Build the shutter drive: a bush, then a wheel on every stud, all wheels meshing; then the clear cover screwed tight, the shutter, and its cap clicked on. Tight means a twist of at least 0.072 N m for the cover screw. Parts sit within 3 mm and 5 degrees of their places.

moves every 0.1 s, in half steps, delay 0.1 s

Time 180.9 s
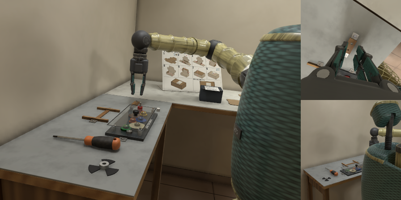C514 R489557507500600500600500497028e590503571

R500510498500500500492
R500522498
R500534500
R498540500
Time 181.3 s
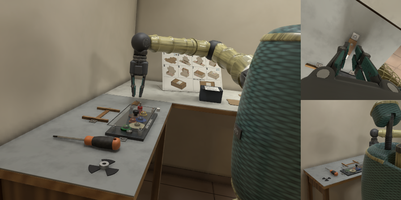C514 R489560507500600500600500497020e590504571

R500534500
R500524500500500500500
R500512498
hold
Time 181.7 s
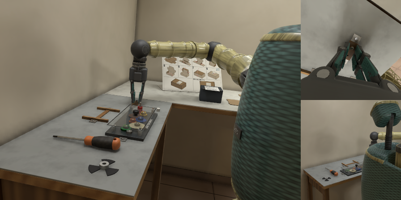C514 R489567507500600500600500497020e590505571

hold
R500498498500500500488
hold
hold
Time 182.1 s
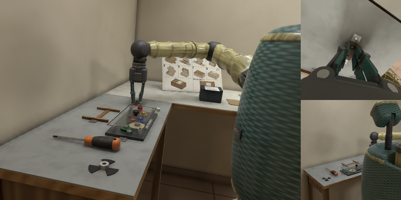C514 R489567507500600500600500497013e590505571

hold
hold
R500500500500500500497
hold
hold
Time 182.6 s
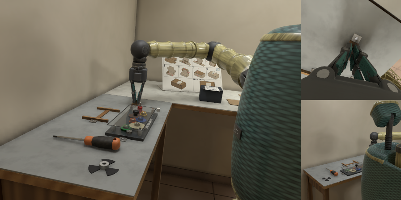C514 R489567507500600500600500497008e590505571

R500492498
R500486498
R500482498
R500480500
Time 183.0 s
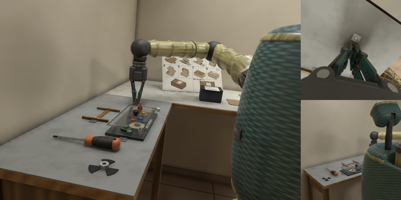C514 R489566507500600500600500497008e590505571

R500472500
R499460496
R499446482500494500500
R495438463500482500500
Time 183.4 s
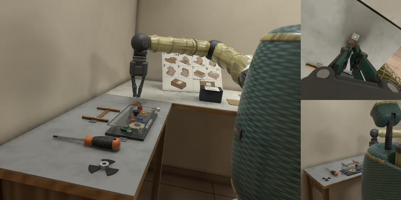C514 R489558506500600500600500498008e590503571

R491456434500456498500e454448483
R489480409500432498500
R488496401500416500500
R489498397498408500500
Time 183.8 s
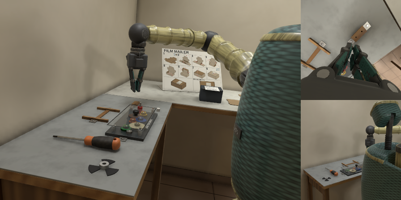C514 R487551491501600500593499536008e581492567

R489500395498404500500
R487502395498404500500e421456462
R489500397498404500500e419464460
R489500397498404500500e416466453
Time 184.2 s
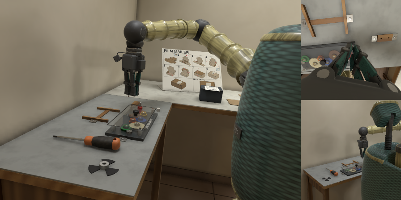C514 R484550468500600501547499588008e565480559

R487500397498404500500e416468449
R487500395496404499500e417474447
R487500397496404499500e415480443
R487502397498408500500e414484439
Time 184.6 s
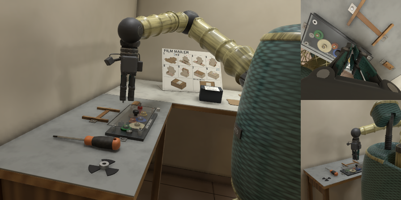C514 R482550446500600501476500597008e546472548

R487502395498430500500e417484433
R489502397498454500500e423482430
R490508414498476500500e436486438
R491518436e451492450
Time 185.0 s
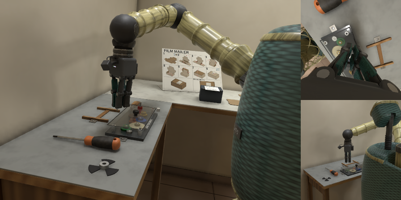C514 R479551424501600501435500576008e527468533

R495528465e470504473
R500532488e483512491
R500520500
hold
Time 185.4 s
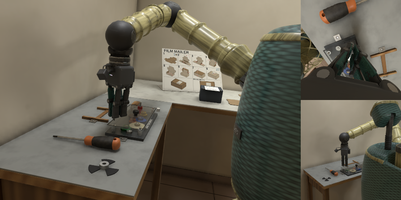C514 R478557417501600500434500575008e520468525

hold
hold
R500502500
R502504498
R503504496
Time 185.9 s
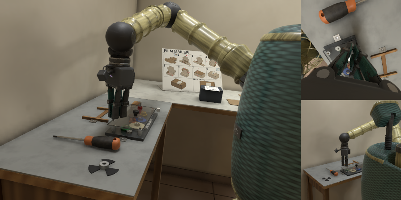C514 R478557417501600500434501575008e519468526

R502506498
R500510500
R500512500
R500510498
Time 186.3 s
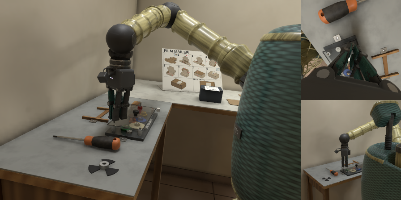C514 R479558417501600500434501575008e519468525

R500510498
R500510500
R500510500
R500508498
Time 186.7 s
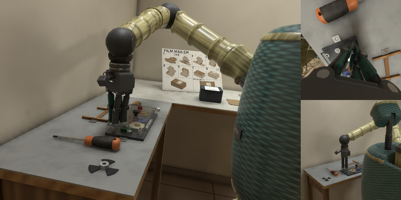C514 R479561417501600500434500575008e518469525

R500500500
hold
hold
hold
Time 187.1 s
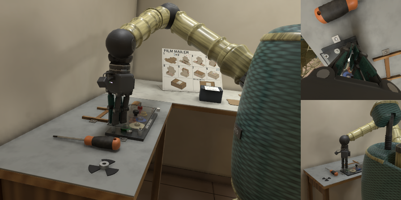C514 R479562417501600500434501575008e518469525

hold
hold
R502500498500526502500
R503500494502554502500
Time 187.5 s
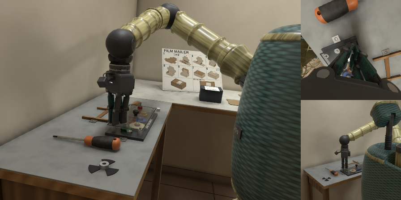C514 R479562417501600500434501575008e518469525

R503500492502578500500e501472480
R501500490500596500500e503468478
R500500488500604500500e504462474
R498500488502604500500e503460468
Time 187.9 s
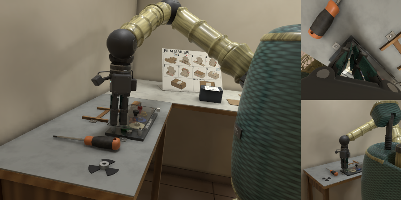C514 R479562415500600500483500599008e519463521

R496500489502604500500e505458468
R494500489502602502500e505456466
R491500491502604502500e507454463
R489500492502608502500e510452459
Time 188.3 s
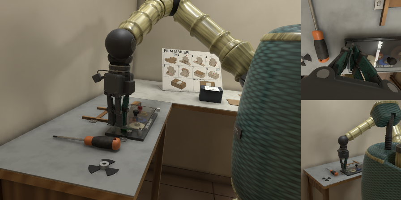C514 R479562413501600500558500581008e519454514

R487500494502610502500e512450457
R486500498502610502500e513450455
R486500500502608502500e515448454
R486500502502608502500e517446450
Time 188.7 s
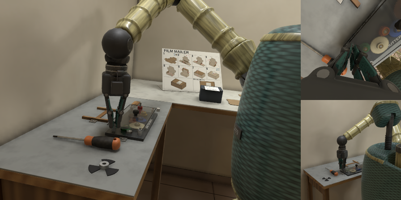C514 R476562411501600500599499512008e522444505

R485500506502608502500e522446447
R487500508502608502500e525444441
R488500510502608502500e527444437
R490498513502608502500e528444431
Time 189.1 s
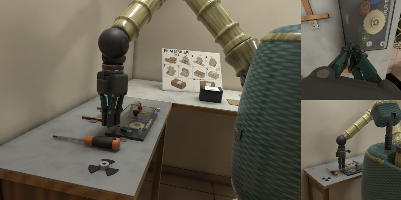C514 R474562412501600499577499436008e526433495

R492498513504608503500e529446427
R494498515504608501500
R498498516504610501500
R500498514504608503500e536450408
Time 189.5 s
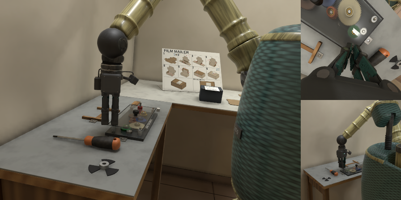C514 R473562414501600499515499401008e532423481

R502498514504608503500e536456408
R504498513502608500500e534462406
R506498511504608501500e533466400
R509498509504608501500e533470398
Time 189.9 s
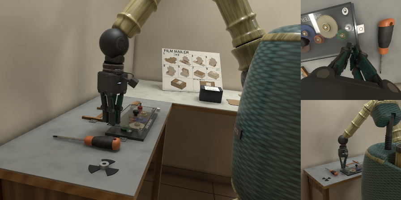C514 R474562417501600498430499429008e539414462

R507498507504594501500e527478411
R505498505504574501500
R503498505502544500500
R499498504502518500500
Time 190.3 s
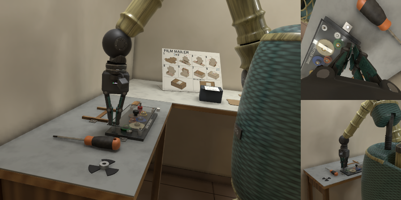C514 R476562418501600499400501491008e544409445

hold
hold
R493498503502472502507
R492498503502442502500
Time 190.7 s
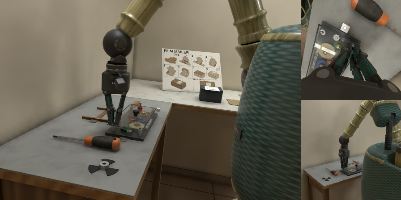C514 R476562418501600499400501499008e545409443

R490498501500416500500e479514572
R491500495500396498500e470524593
R489502490500388500500e466530594
R492502489500388500500e466534592
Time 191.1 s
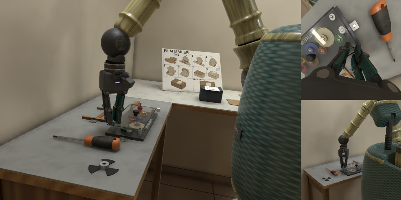C514 R474562418500600500418500443015e541412457

R494500487500388500500
R496500487498388498500
R500500488498390498500e468550584
R502502486500388500500e468552580
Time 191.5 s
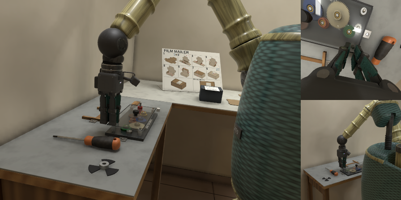C514 R472562415500600500489500401015e533420476

R504502486500388500500e469554574
R508500487500388498500e470554568
R509500491498388498500e475554563
R511502492498388500500e477554559
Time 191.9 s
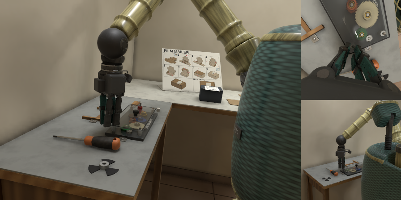C514 R473562412500600501568500426015e526432492

R513502494498388500500e478554555
R512502498500388498500e480554552
R514502500500386498500e483554548
R514502502498388498500e487552545
